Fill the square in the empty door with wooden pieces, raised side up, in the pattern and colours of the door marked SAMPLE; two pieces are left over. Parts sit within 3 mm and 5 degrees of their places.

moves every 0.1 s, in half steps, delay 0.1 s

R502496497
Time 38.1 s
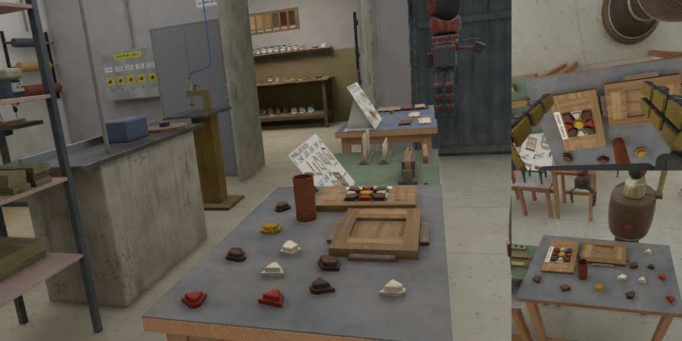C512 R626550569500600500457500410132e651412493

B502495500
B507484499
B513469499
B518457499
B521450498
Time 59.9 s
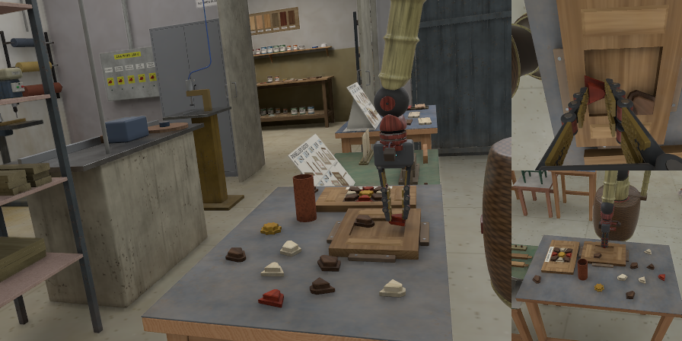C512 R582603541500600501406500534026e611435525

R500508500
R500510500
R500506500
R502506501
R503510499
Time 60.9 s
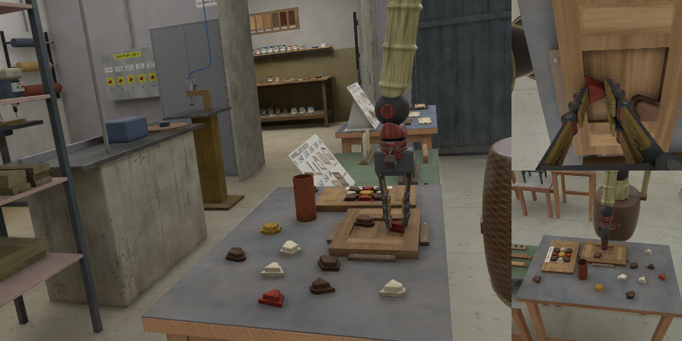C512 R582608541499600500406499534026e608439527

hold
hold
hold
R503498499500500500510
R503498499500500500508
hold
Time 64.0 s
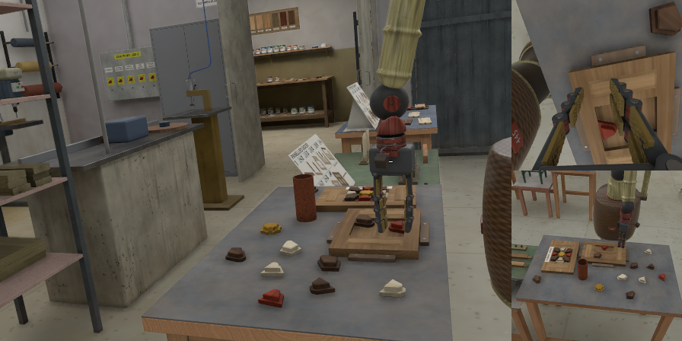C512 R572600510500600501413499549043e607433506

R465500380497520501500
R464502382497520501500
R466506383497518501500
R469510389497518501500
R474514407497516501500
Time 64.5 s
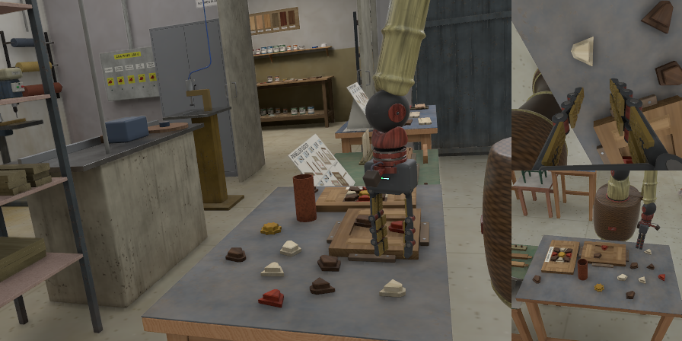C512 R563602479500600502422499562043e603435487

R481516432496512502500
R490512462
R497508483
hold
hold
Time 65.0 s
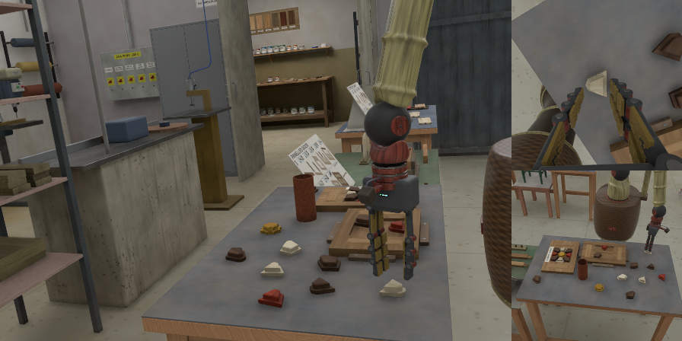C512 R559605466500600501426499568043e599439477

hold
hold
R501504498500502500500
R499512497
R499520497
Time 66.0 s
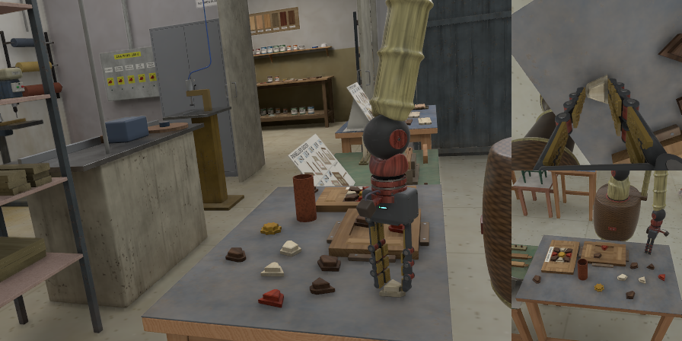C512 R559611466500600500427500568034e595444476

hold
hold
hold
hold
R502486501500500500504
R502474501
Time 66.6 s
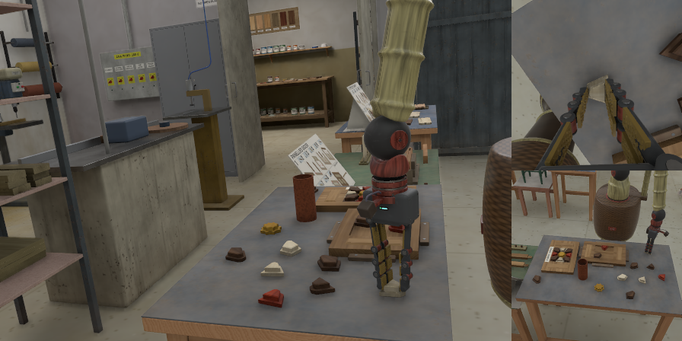C512 R559611466500600500427500568028e595444476

R503456507
R504448515500504500500
R510448538500514500500
R514458565500526500500
R518474594500536500500
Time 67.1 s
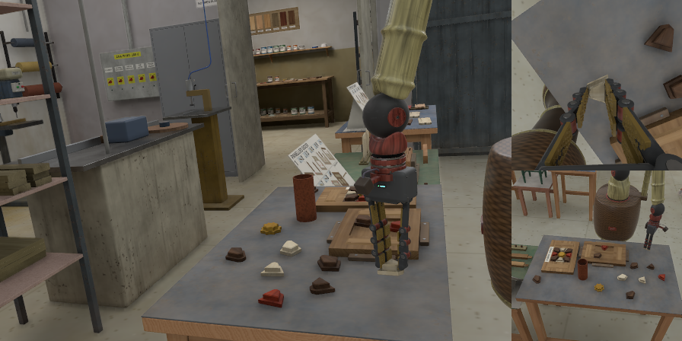C512 R560601471500600500431500573028e601437480

R522488617500544500500
R527496627501548498500
R525496631503550499500
R526498629504550501500
R526498629504550501500
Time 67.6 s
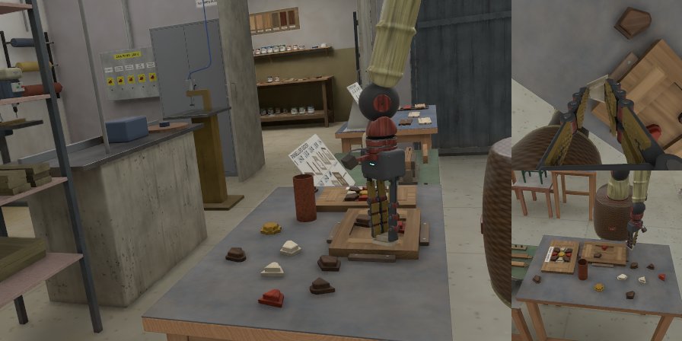C512 R565598501500600499465501594028e605433498

R528498630503548499500
R527498632503548499500
R526498633503550499500
R525500631504550498500
R525506621504546498500
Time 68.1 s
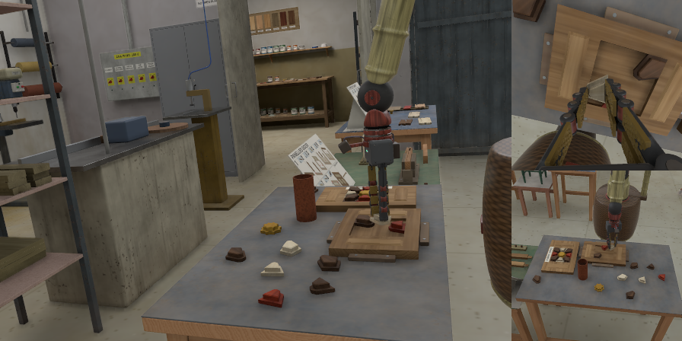C512 R571598535499600499508501600028e609433517

R521512604503538499500
R514516575503528499500
R510518546503518499500
R504514519
R502508504
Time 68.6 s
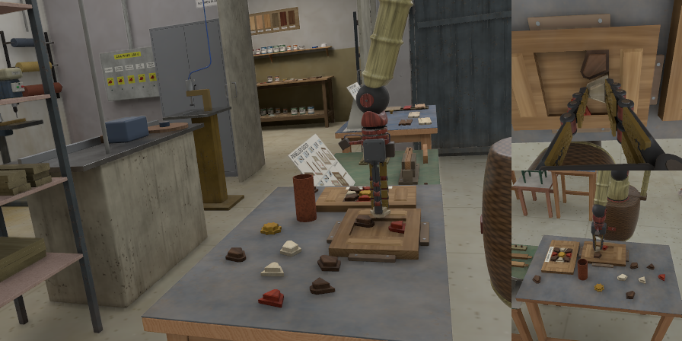C512 R575602555500600500534500594028e610437531

R501502498
hold
R502498501
hold
hold
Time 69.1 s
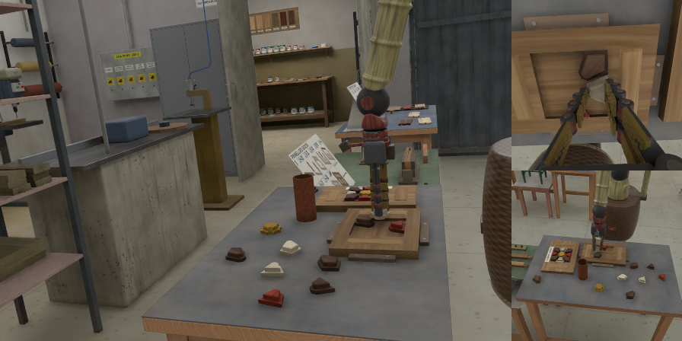C512 R575604555500600501534499594028e609438532

hold
R503504499
R503510499
R503514499
R503514499
R503514499
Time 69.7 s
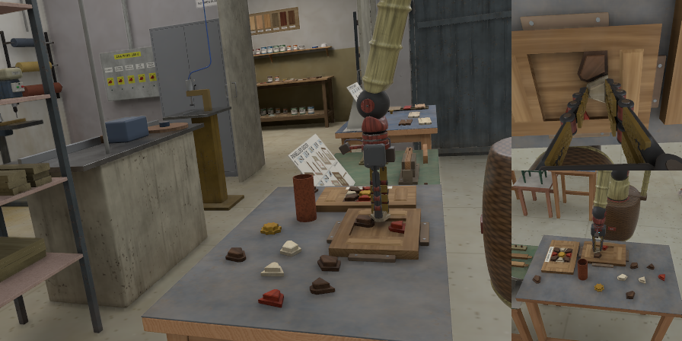C512 R575606555500600501534499594028e608440533

R502510501
R502502501
hold
hold
R503498499500500500510
R503498499500500500508
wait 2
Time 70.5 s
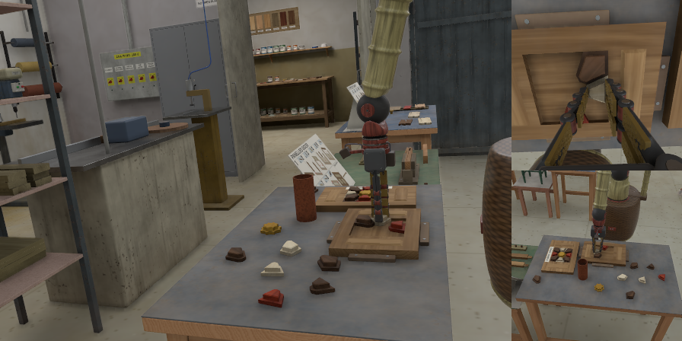C512 R575608555500600500534499594028e607442534

hold
hold
hold
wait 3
R502490501
R500480500
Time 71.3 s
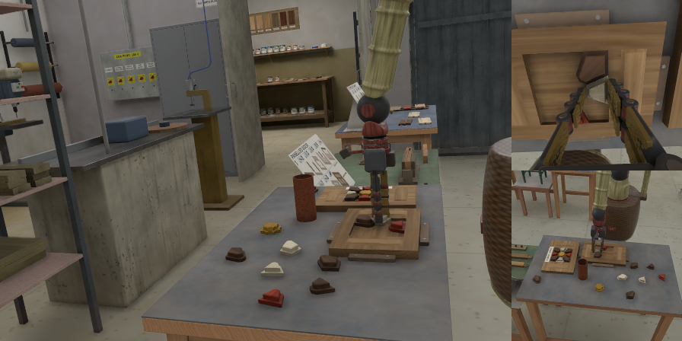C512 R575608555500600500534499594036e607442534

R498470499
R495466497500498500527
R477470491500492500500
R450476488500486500500
R421486480500480500500
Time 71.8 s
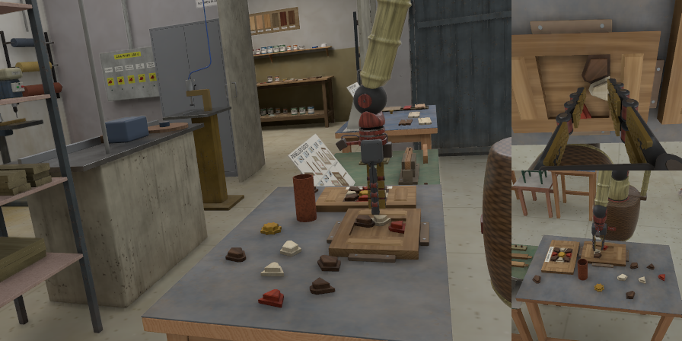C512 R571601554500600501531499595036e609438531

R403494475500476500500
R392498470500472500500
R388496470499470502500
R386496469499470502500
R387496471499470502500
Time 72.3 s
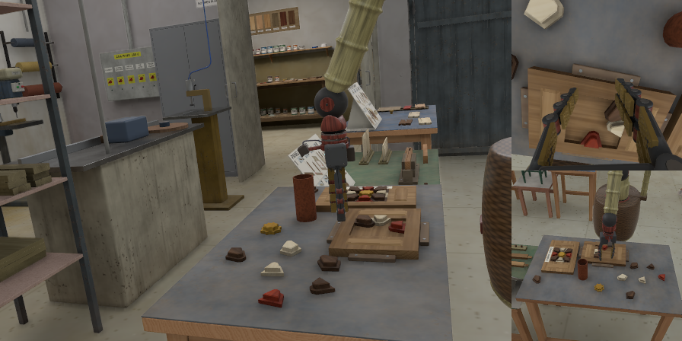C512 R545600547501600501508499600063e598442525

R387498471499470502500
R387498471499470502500
R387496471499470502500
R387496471499470502500
R388498470498470503500
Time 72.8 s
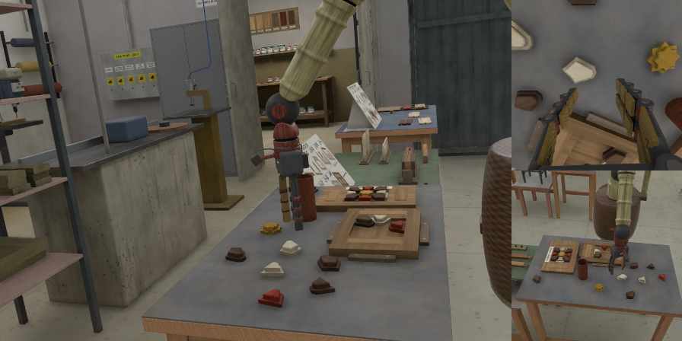C512 R515601539501600501481499598063e583452520

R389500471499470504500
R391504472501470503500
R394508474499472502500
R414514480499476502500
R438514485501482503500
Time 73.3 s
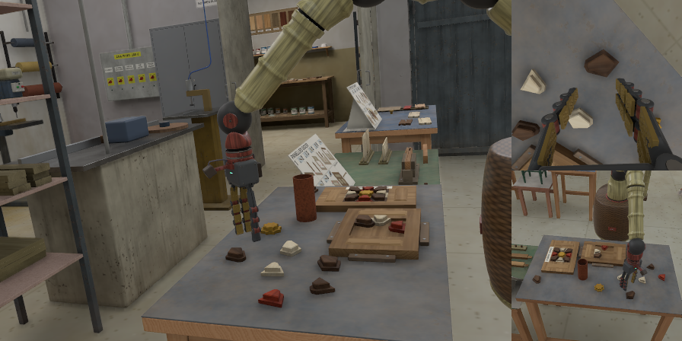C512 R486602532501600500456500590063e569467515

R467510492501490503500
R488504497
R499500502
R502498501
R502498501499500502500
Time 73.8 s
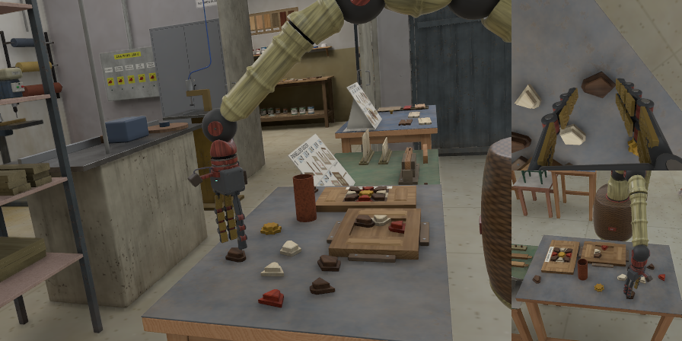C512 R479605530500600501451499587063e564474514

hold
hold
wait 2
R504494501
hold
R504494501
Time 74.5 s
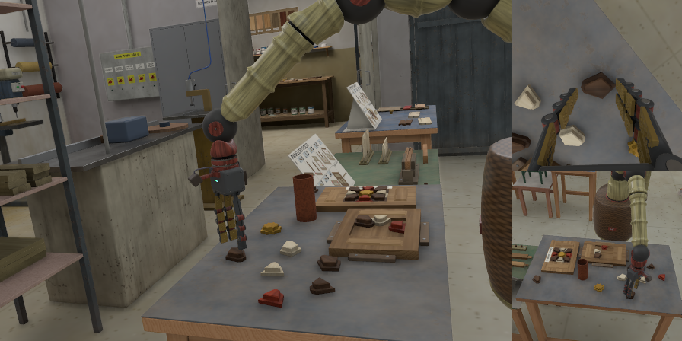C512 R479605530500600500451500587063e564474514

hold
hold
hold
R502504501
R502512501
R502520501
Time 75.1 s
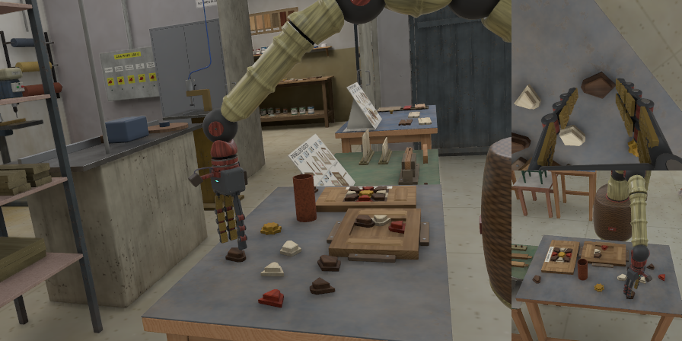C512 R479605530500600500451500587063e564475514

R502520501500500500478
R504516501
R504510501
hold
R502498501
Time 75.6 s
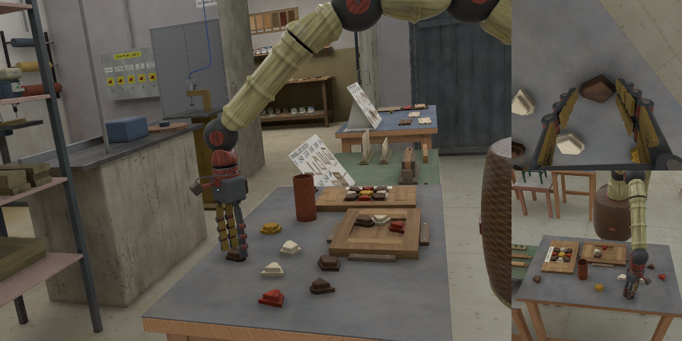C512 R479611530500600500451500587062e563478515

hold
hold
hold
hold
R503486499
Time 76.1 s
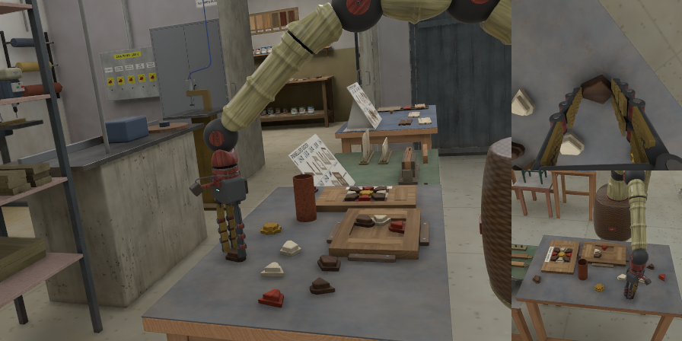C512 R479611530500600500451500587048e563479515

R504472501
R507456500500498500500
R516448501500492500500
R535448505500482500500
R560456507500470500500
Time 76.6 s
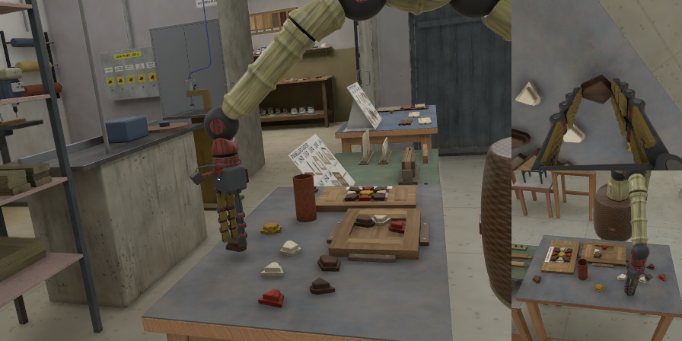C512 R481603530499600501447499585048e565473514

R590472510498456499500
R608484513498444499500
R616494514499438497500
R618496512501438498500
R618498512501438498500
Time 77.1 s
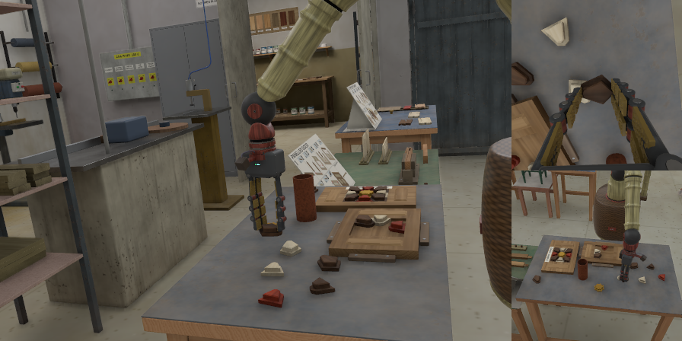C512 R505598533499600500416499554048e577456516

R619498510501438498500
R619496513499438497500
R619496513499438497500
R618498512501438498500
R615500513501438498500
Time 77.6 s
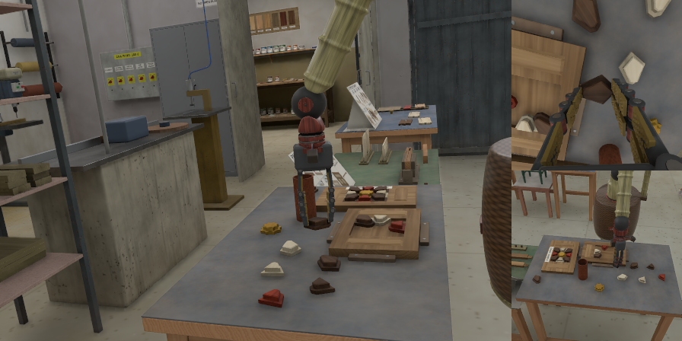C512 R532598536499600500400499507048e591444518

R606504511501442498500
R594510511501450498500
R568514507501464498500
R541516504499478497500
R518512502
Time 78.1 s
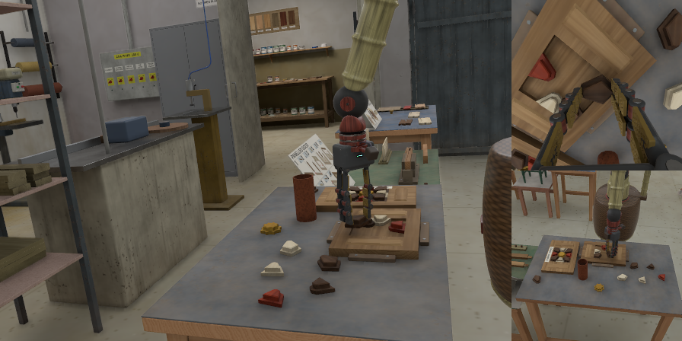C512 R557601539499600501408499462048e602438520

R506508502
R502502501
hold
hold
hold
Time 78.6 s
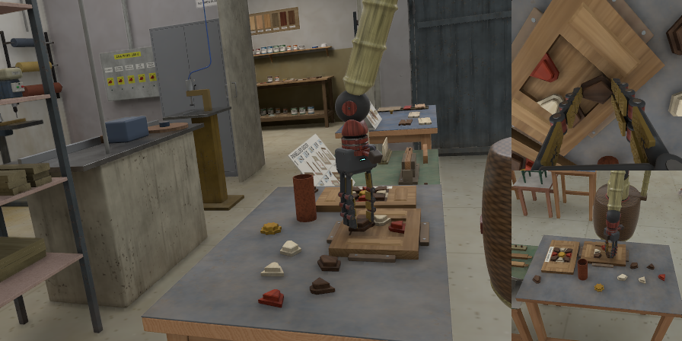C512 R559603539500600501409500458048e601440521

hold
hold
hold
R500498500
hold
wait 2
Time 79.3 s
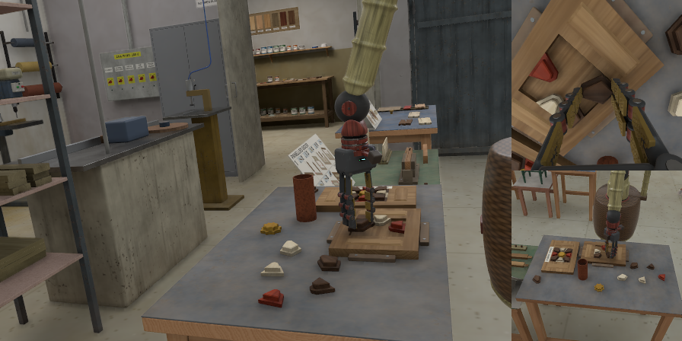C512 R558603539500600501409500458048e601440521

R504502501
R504506501
R504508501
R503506502
R504508501
R503510499
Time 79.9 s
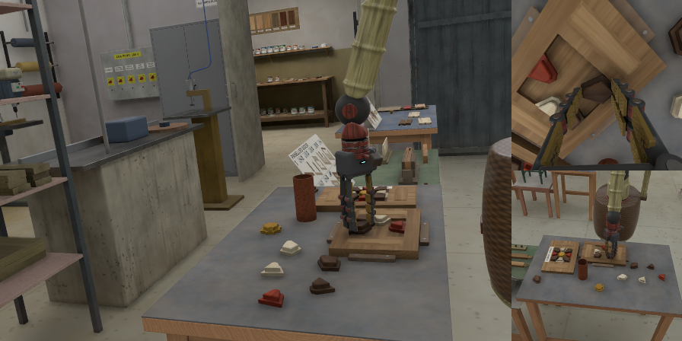C512 R558605539500600501409500458048e600441522

R501510498
R500506500
R502502501
hold
hold
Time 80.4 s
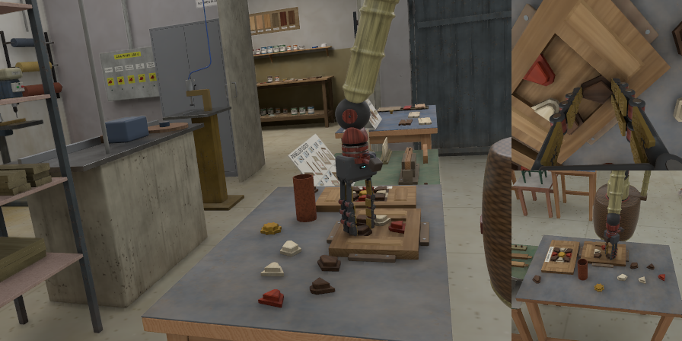C512 R558608539500600501409500458048e598443522

R502498501500500500510
R502498501500500500508
hold
hold
hold
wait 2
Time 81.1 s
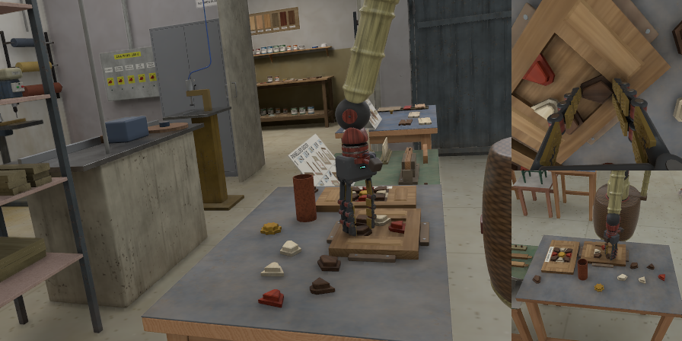C512 R558608539500600501409500458056e598443522

hold
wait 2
R503490499
R503480499
R500470500499498502500
R495466497499496502487
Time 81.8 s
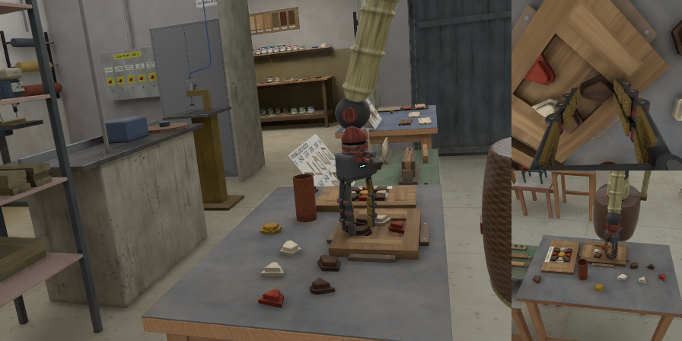C512 R558607539500600501409500458056e599442522

R476468486500488500500
R454476471500480500500
R427486455500468500500
R407494444500458500500
R394496435500452500500
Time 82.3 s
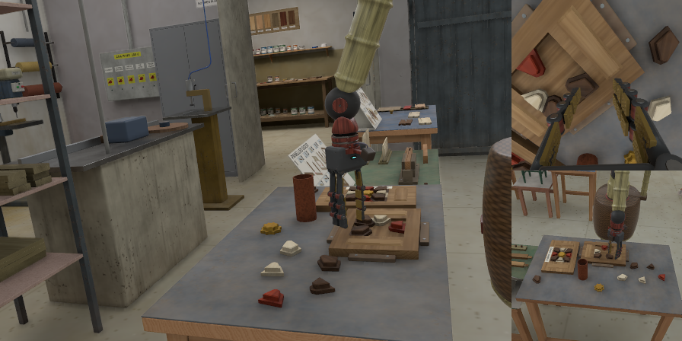C512 R552601534500600501414500449054e598440517

R392498434500452500500
R391498433499452502500
R392500434499452502500
R395504434499452502500
R402510438499454502500
